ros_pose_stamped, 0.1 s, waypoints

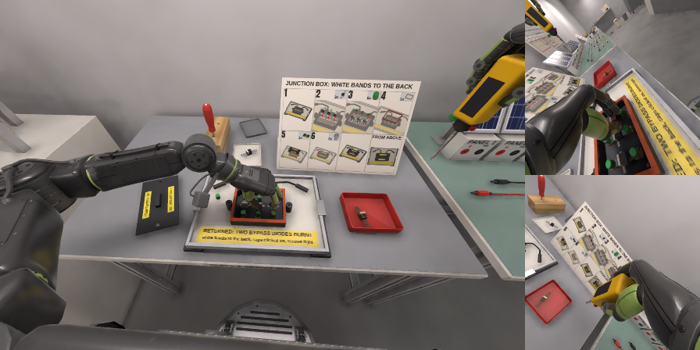R 455 -379 330, 0 0 -100, 94 34 0, 36, tips 16 21 124, 21 72 126, 3 72 125, -13 67 121, -28 67 109. L 371 13 49, 1 -18 -98, -1 98 -18, 15, tips 15 -32 124, 24 -61 125, 6 -62 125, -10 -40 66, -21 -39 59. Base. Head 4 48. Camera 101 3 480, 66 4 -75, 7 -100 0
right_pose: {position: {x: 0.4548, y: -0.3795, z: 0.3304}, orientation: {x: -0.574, y: -0.819, z: 0.001, w: 0.002}}
right_gripper: {position: 0.0359}
right_thumb: {thumb_x: 0.0161, thumb_y: 0.0207, thumb_z: 0.1242}
right_index: {index_x: 0.0212, index_y: 0.0715, index_z: 0.1257}
right_middle: {middle_x: 0.0034, middle_y: 0.0718, middle_z: 0.1252}
right_ring: {ring_x: -0.0126, ring_y: 0.0671, ring_z: 0.1214}
right_little: {little_x: -0.0277, little_y: 0.0673, little_z: 0.1094}
left_pose: {position: {x: 0.3709, y: 0.0133, z: 0.0488}, orientation: {x: -0.007, y: 0.996, z: -0.091, w: 0.003}}
left_gripper: {position: 0.0146}
left_thumb: {thumb_x: 0.0153, thumb_y: -0.0321, thumb_z: 0.1243}
left_index: {index_x: 0.0237, index_y: -0.0614, index_z: 0.1255}
left_middle: {middle_x: 0.0061, middle_y: -0.0621, middle_z: 0.1254}
left_ring: {ring_x: -0.0100, ring_y: -0.0404, ring_z: 0.0658}
left_little: {little_x: -0.0214, little_y: -0.0389, little_z: 0.0592}
base: {forward: 0.0000, left: 0.0000, turn_left: 0.000}
head: {pan: 0.065, tilt: 0.844}

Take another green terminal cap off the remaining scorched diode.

right_pose: {position: {x: 0.4550, y: -0.3782, z: 0.3317}, orientation: {x: -0.572, y: -0.820, z: 0.002, w: 0.001}}
right_gripper: {position: 0.0209}
right_thumb: {thumb_x: 0.0170, thumb_y: 0.0547, thumb_z: 0.1123}
right_index: {index_x: 0.0208, index_y: 0.0520, index_z: 0.1202}
right_middle: {middle_x: 0.0040, middle_y: 0.0606, middle_z: 0.1219}
right_ring: {ring_x: -0.0120, ring_y: 0.0632, ring_z: 0.1204}
right_little: {little_x: -0.0276, little_y: 0.0672, little_z: 0.1094}
left_pose: {position: {x: 0.3639, y: -0.0046, z: 0.0309}, orientation: {x: -0.007, y: 0.995, z: -0.096, w: 0.006}}
left_gripper: {position: 0.0149}
left_thumb: {thumb_x: 0.0152, thumb_y: -0.0314, thumb_z: 0.1236}
left_index: {index_x: 0.0237, index_y: -0.0615, index_z: 0.1255}
left_ring: {ring_x: -0.0101, ring_y: -0.0404, ring_z: 0.0652}
left_little: {little_x: -0.0209, little_y: -0.0390, little_z: 0.0591}
base: {forward: -0.0004, left: -0.0003, turn_left: -0.001}
head: {pan: 0.068, tilt: 0.843}
